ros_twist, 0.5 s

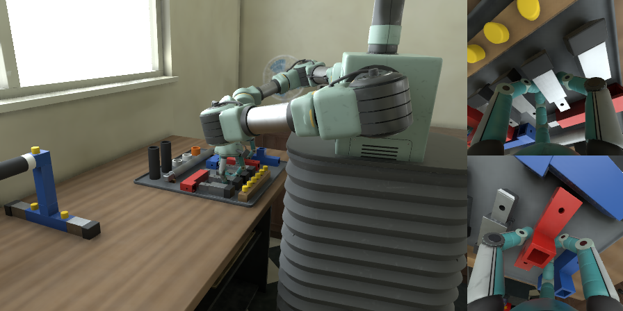R 435 -393 828, 0 1 -100, -11 -99 -1, 21, tips 0 -30 145, 6 12 140, -6 12 140. L 430 -194 829, 0 0 -100, 14 99 0, 22, tips 0 28 146, 6 -13 140, -6 -13 139. Base. Camera 132 866 1280, 24 -92 -32, -96 -26 2

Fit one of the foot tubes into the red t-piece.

right_twist: {linear: {x: 0.000, y: 0.003, z: 0.094}, angular: {x: 0.00, y: 0.00, z: 0.00}}
right_gripper: {position: 0.006}
right_thumb: {thumb_x: 0.000, thumb_y: -0.004, thumb_z: 0.004}
right_index: {index_x: 0.006, index_y: -0.006, index_z: 0.001}
right_middle: {middle_x: -0.006, middle_y: -0.006, middle_z: 0.001}
left_twist: {linear: {x: 0.001, y: 0.000, z: 0.089}, angular: {x: 0.00, y: 0.00, z: 0.00}}
left_gripper: {position: 0.007}
left_thumb: {thumb_x: 0.000, thumb_y: 0.004, thumb_z: 0.004}
left_index: {index_x: 0.006, index_y: 0.007, index_z: 0.002}
left_middle: {middle_x: -0.007, middle_y: 0.005, middle_z: 0.004}
cmd_vel: {linear: {x: 0.000, y: 0.000}, angular: {z: 0.000}}
